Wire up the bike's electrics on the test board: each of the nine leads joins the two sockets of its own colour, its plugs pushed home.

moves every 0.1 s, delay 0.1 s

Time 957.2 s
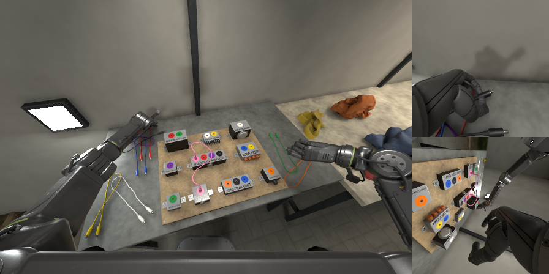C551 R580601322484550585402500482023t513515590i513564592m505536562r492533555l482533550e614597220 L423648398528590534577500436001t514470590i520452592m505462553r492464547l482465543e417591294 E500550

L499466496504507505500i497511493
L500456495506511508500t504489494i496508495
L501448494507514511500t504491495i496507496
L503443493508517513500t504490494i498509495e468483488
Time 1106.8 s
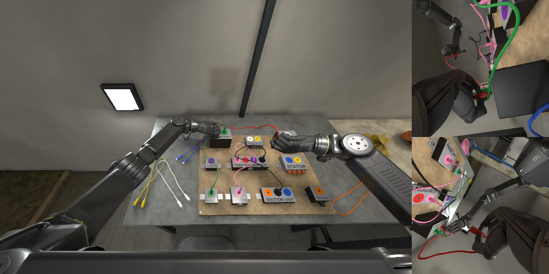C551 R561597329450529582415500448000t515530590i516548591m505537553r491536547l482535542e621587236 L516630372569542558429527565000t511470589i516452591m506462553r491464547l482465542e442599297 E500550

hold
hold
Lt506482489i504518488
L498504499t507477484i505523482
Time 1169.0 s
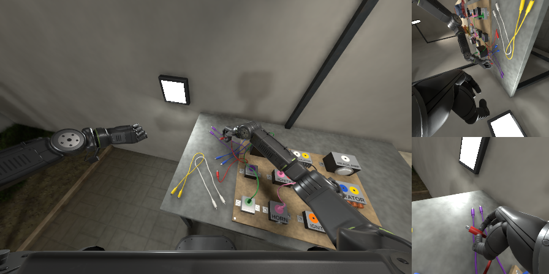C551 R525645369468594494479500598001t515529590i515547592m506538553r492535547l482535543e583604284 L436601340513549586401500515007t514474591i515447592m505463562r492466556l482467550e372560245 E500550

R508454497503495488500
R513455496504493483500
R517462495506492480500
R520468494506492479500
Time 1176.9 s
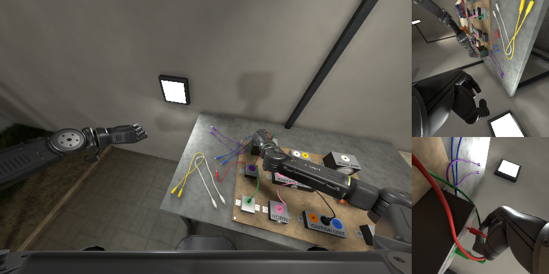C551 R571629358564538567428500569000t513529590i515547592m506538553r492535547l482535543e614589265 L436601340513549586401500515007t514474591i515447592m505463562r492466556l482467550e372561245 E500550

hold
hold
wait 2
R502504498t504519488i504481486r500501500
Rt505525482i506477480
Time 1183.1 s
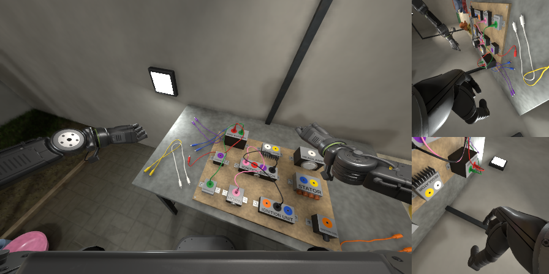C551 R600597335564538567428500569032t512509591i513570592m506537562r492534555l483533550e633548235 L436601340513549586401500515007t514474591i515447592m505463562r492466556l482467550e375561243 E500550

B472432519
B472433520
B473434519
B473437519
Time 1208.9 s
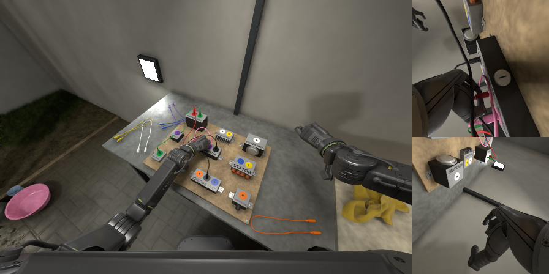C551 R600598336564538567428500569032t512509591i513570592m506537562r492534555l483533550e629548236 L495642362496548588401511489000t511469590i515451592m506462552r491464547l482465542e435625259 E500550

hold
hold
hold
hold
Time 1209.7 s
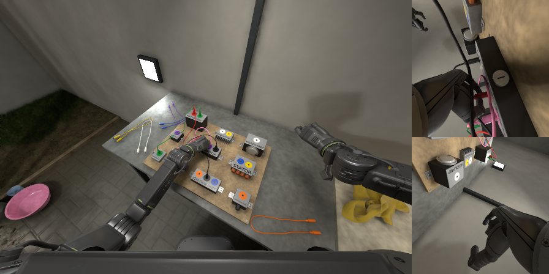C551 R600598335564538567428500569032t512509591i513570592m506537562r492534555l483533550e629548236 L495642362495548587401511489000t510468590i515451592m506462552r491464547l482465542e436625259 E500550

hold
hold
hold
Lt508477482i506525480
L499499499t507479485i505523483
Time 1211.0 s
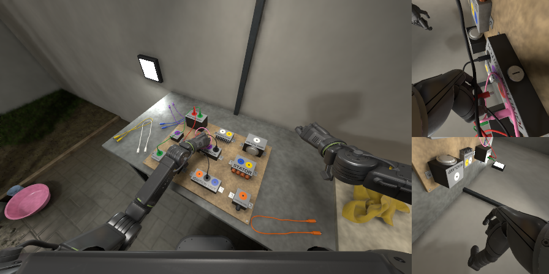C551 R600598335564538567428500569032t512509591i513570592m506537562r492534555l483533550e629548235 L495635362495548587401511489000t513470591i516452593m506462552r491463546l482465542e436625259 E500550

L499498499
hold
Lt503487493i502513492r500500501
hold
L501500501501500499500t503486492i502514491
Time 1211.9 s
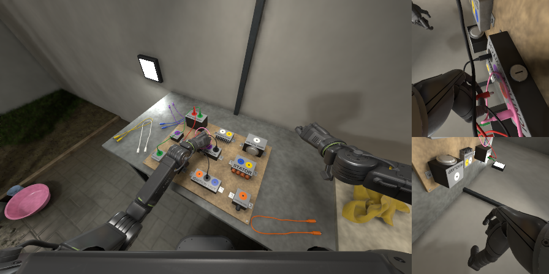C551 R600598335564538567428500569032t512509591i513570592m506537562r492534555l483533550e629548235 L497636363496546589401513489000t513470591i516452593m506462552r491463547l482465542e436625259 E500550

L499511499t504485491
L498508497
L496504495
L492502491t504484491i503516490
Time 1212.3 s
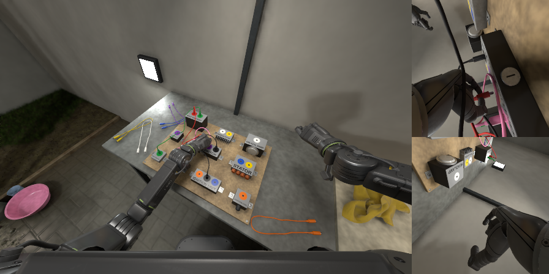C551 R600598335564538567428500569032t512509591i513570592m506537562r492534555l483533550e629548235 L497639363497543590402517489000t513470591i516452592m506462552r491463547l482465542e436625258 E500550

L487500486
L483499481
L479499476t504483490i504516489e487503475
L478499474e489504471
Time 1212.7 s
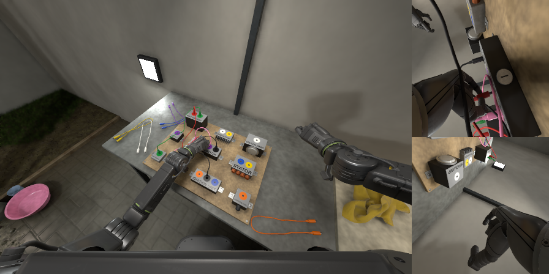C551 R600598335564538567428500569032t512509591i513570592m506537562r492534555l483533550e629548235 L493639358497543590402517489000t513470591i515452592m506462552r491463547l482465542e432626252 E500550

L477499474t504482489i504517488e489503471
L486499484e494502482
L500498500
L513498516500500500500
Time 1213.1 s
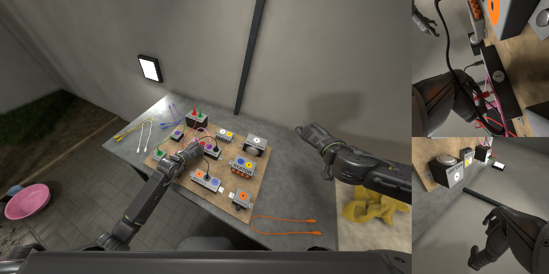C551 R600598335564538567428500569032t512509591i513570592m506537562r492534555l483533550e629548236 L487639352497543590402517489000t513470591i515452592m506462552r491463547l482465542e430627246 E500550

L522498526
L522499526
L518499520
L511499511
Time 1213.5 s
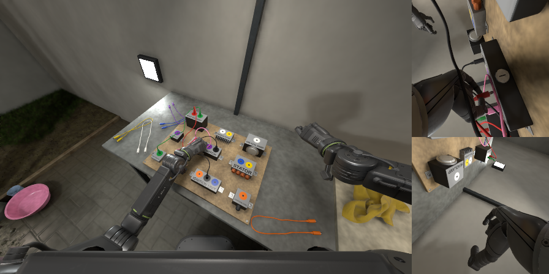C551 R600598335564538567428500569032t512509591i513570592m506537562r492534555l483533550e629548235 L493639359497543590402517489000t513470591i515452592m506462552r491463547l482465542e437627253 E500550

hold
hold
hold
hold
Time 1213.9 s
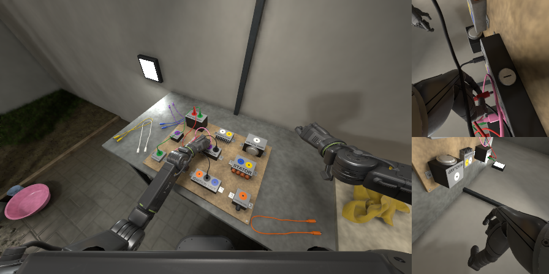C551 R600598335564538567428500569032t512509591i513570592m506537562r492534555l483533550e629548235 L496639361497543590402517489000t513470591i515452592m506462552r491463547l482465542e439627255 E500550

L499500500502501501500
L498501500504502503500
L498503500
L498503500
L499504499
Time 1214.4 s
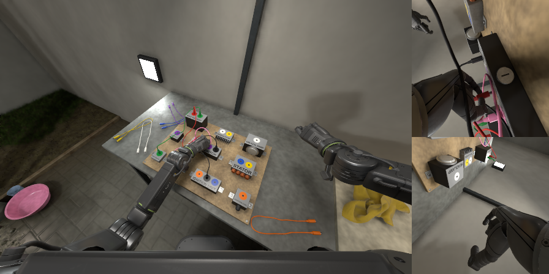C551 R600598335564538567428500569032t512509591i513570592m506537562r492534555l483533550e629548235 L495640362497540592401514491000t513470591i515452592m506462552r491463547l482465542e437626256 E500550

L499505499
L499506499
L499507499500500500500
hold
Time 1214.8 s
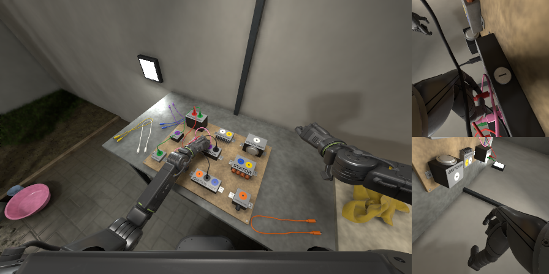C551 R600598335564538567428500569032t512509591i513570592m506537562r492534555l483533550e629548236 L495640362497539592401514491000t512470590i515452592m506462552r491463547l482465542e437626256 E500550

hold
L499506500
hold
hold
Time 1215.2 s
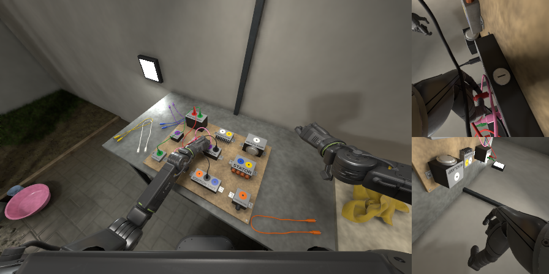C551 R600598336564538567428500569032t512509591i513570592m506537562r492534555l483533550e629548236 L495641362497539592401515491000t511470590i515452592m506462552r491463547l482465542e437626256 E500550

L499500500
L499496500
L499495500
L499495499
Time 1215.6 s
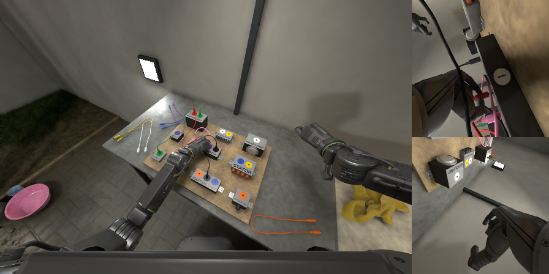C551 R600598336564538567428500569032t512509591i513570592m506537562r492534555l483533550e629548236 L495640362497539592401514491000t512470591i515452592m506462552r491463547l482465542e438626256 E500550

hold
hold
L500498499
hold
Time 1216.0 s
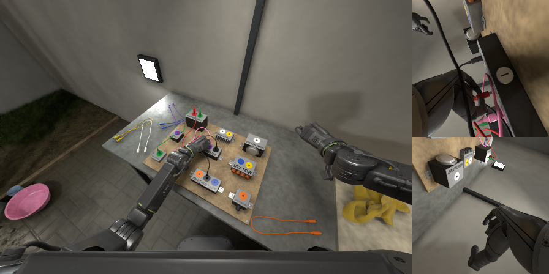C551 R600597335564538567428500569032t512509591i513570592m506537562r492534555l483533550e629548235 L495639361497539592401514491000t513470591i515452592m506462552r491463547l482465542e438627255 E500550

hold
hold
L498503499
L497506499
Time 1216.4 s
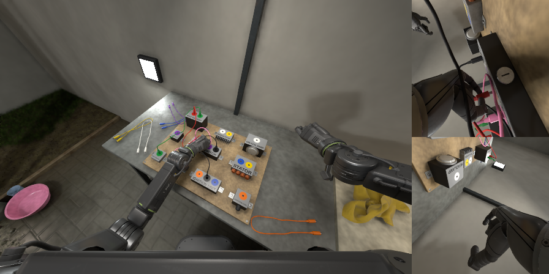C551 R600598335564538567428500569032t512509591i513570592m506537562r492534555l483533550e629548235 L496639362497539592401514491000t513470591i515452592m506462552r491463547l482465542e438626255 E500550

L497508500
L498507500
L499508499
L499509500e496499502
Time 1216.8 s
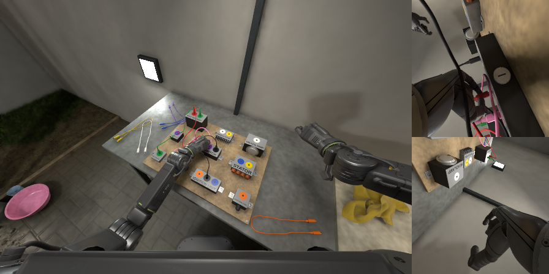C551 R600598335564538567428500569032t512509591i513570592m506537562r492534555l483533550e629548236 L495641362497539592401515491000t512470590i515452592m506462552r491463547l482465542e437626256 E500550

L499509500e496499502
L498509500e496499502
Le498500501
L498508499
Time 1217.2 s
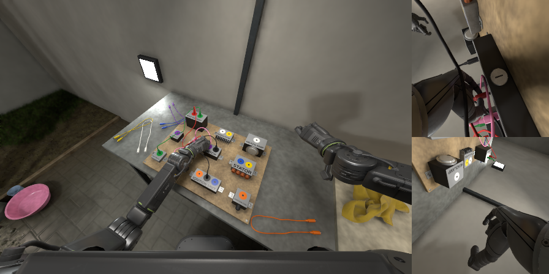C551 R600598336564538567428500569032t512509591i513570592m506537562r492534555l483533550e629548236 L495642362497539592402515491000t511470590i515452592m506462552r491463547l482465542e436626257 E500550

hold
hold
Lt508477484i506523482
L498508500t508475481i506525479
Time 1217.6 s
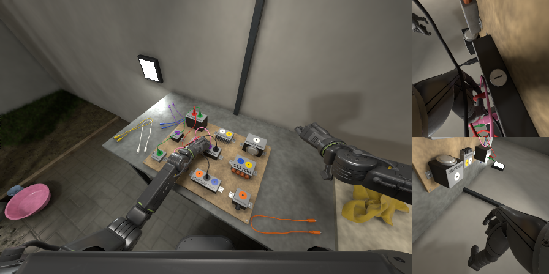C551 R600598336564538567428500569032t512509591i513570592m506537562r492534555l483533550e629548236 L495642362498539592402515491000t510469590i515452592m506462552r491463547l482465542e436626257 E500550

L497510500t509474481
L497511499
L496512499i506525478
L496512499
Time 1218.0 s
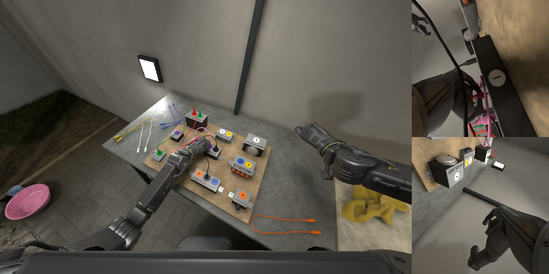C551 R600598336564538567428500569032t512509591i513570592m506537562r492534555l483533550e629548236 L495643362498539592402515491000t508467589i515451592m506462552r491463547l482465542e436626257 E500550

L496511500
hold
hold
L498503500t510478483i506526480
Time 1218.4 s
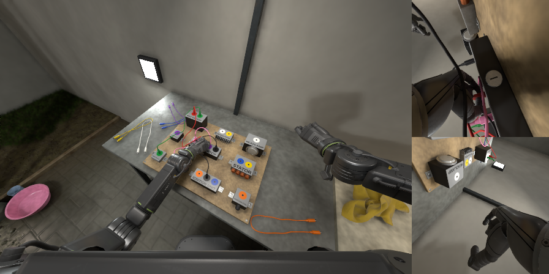C551 R600597336564538567428500569032t512509591i513570592m506537562r492534555l483533550e629548236 L495643362498539592402515491000t509467589i515450592m506462552r491463547l482465542e436626257 E500550

L499499500t509482488i505523485r500500499
L499497500t508486492i504519489
L499496499t507490495i503514493
L498496499t505491495i502512494
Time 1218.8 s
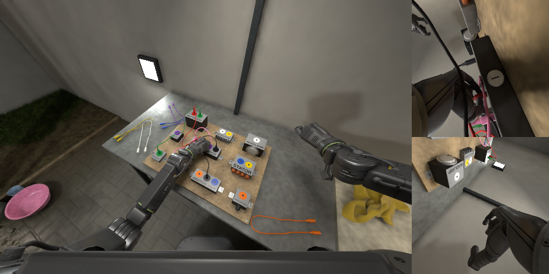C551 R600598335564538567428500569032t512509591i513570592m506537562r492534555l483533550e629548235 L495642362498540592401515491000t511469590i515451592m506462552r492463547l482465542e436626256 E500550

L498495499t505492496i502510495
Lt504493497i502509496
Lt503494497
Lt502494497i500508496
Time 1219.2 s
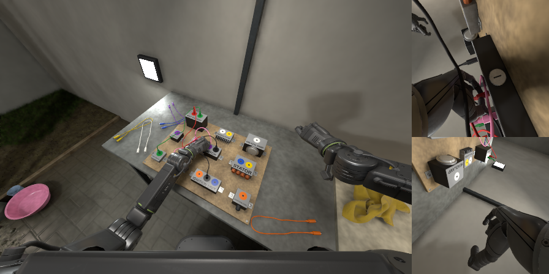C551 R600597335564538567428500569032t512509591i513570592m506537562r492534555l483533550e629548235 L495642361497540592401514491000t514470591i518451593m506462552r492463546l482465542e437626255 E500550

Lt502495497
Li499507496m500500501r500500501l500500501
Lr500501501
Lt501497499i500504498m500500502
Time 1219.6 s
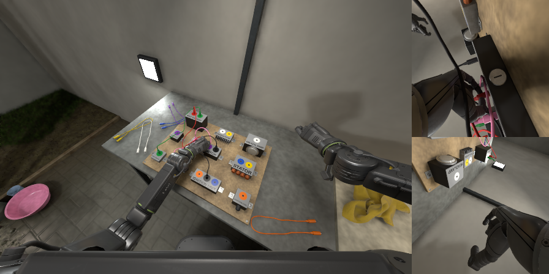C551 R600597335564538567428500569032t512509591i513570592m506537562r492534555l483533550e629548235 L495642361497539592401514491001t514471591i516452593m506462553r492464547l481465543e437626255 E500550

Lt499506501i499494500m500501504r500500501l500500502
Lt499516502i498483500m500501507r500502505l501502505
L499499499t498518501i497480499m500501507r500501504l501502506
Lt498515500i498484499r500502506
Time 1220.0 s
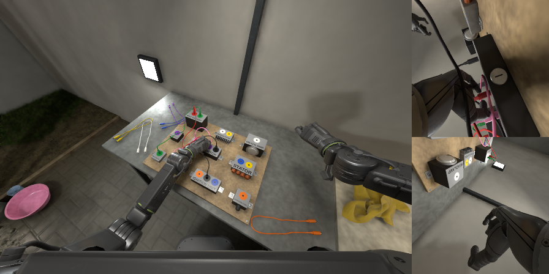C551 R600597335564538567428500569032t512509591i513570592m506537562r492534555l483533550e629548235 L495641362497539592401514491020t513483593i514438593m506464560r492466551l482467547e437626255 E500550

Lt499508498i499493499m500500503
Lt500503499l500500501
hold
L498496496r500500501
L498489491
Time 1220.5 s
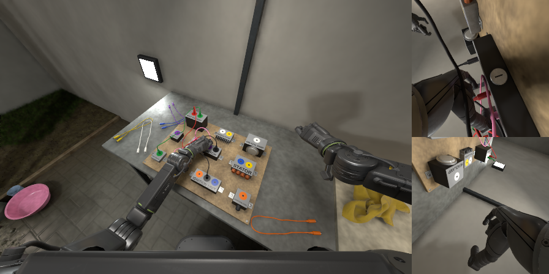C551 R600598335564538567428500569032t512509591i513570592m506537562r492534555l483533550e629548235 L495641361497539592401514491031t512491591i513431592m505464562r492467555l482467550e437626255 E500550

L495479486e496502490
L490469482499502501500e490501489
L481460481499503502500e480498492
L472452481498504502500e470494496
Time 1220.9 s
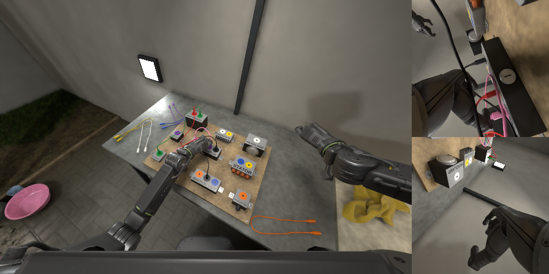C551 R600598335564538567428500569032t512509591i513570592m506537562r492534555l483533550e629548235 L493634357498540592401514492031t512491591i513431592m505464563r492467556l482467550e434627252 E500550

L463451481498505502500
L455452482498505503500
L449456483497506503500
L445460484497506503500
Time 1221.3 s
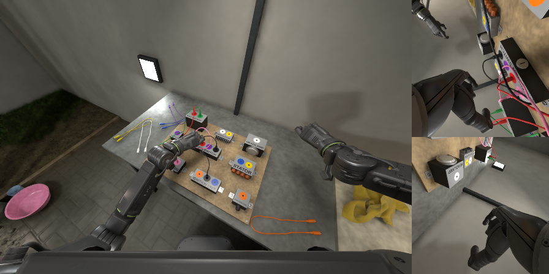C551 R600598335564538567428500569032t512509591i513570592m506537562r492534555l483533550e629548235 L482619351502542591401511497031t512491591i513431592m505464563r492467556l482467550e420623251 E500550

L441465484497506503500e435467497
L438470485498506503500e434460492
L436474485498506504500
L434478485498507504500
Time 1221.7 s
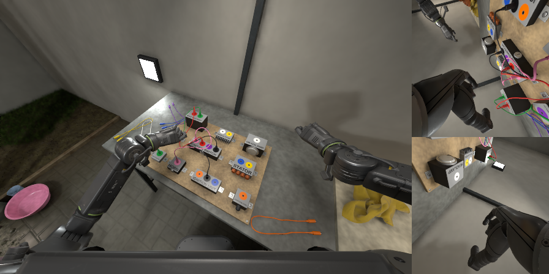C551 R600598335564538567428500569032t512509591i513570592m506537562r492534555l483533550e629548235 L463608346506545589400507503031t512491591i513431592m505464563r492467556l482467550e399611249 E500550

L437481486497507504500
L442485488497507503500
L452489490498506503500
L463492493498505503500
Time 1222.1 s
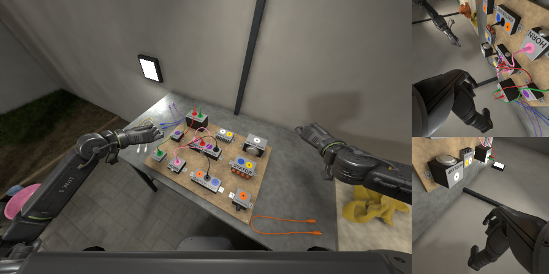C551 R600598335564538567428500569032t512509591i513570592m506537562r492534555l483533550e629548235 L444603342511548587401503511031t512491591i513431592m505464563r492467556l482467550e385598242 E500550

L475495495
L486497497499502502500
hold
hold
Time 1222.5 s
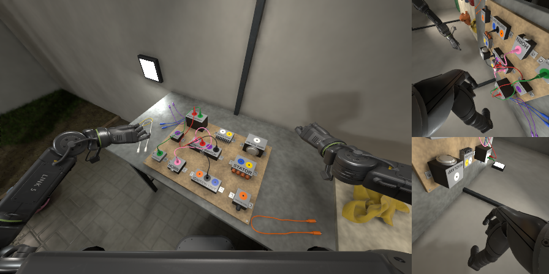C551 R600598335564538567428500569032t512509591i513570592m506537562r492534555l483533550e629548235 L436601340514550586401500515031t512491591i513431592m505464563r492467556l482467550e383594241 E500550

hold
hold
B501503500
B506510500
B512520500
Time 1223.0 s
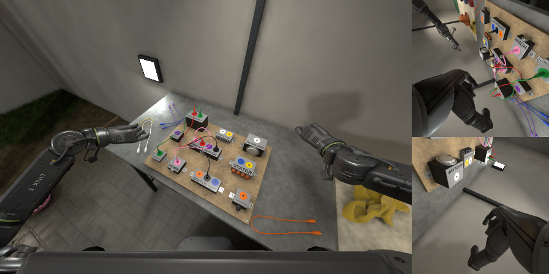C551 R600598335564538567428500569032t512509591i513570592m506537562r492534555l483533550e628548236 L435601340513550586401500516031t512491591i513431592m505464563r492467556l482467550e381594242 E500550

L496502501500500499500 B518531500
B524541500
B528548499
B531553499
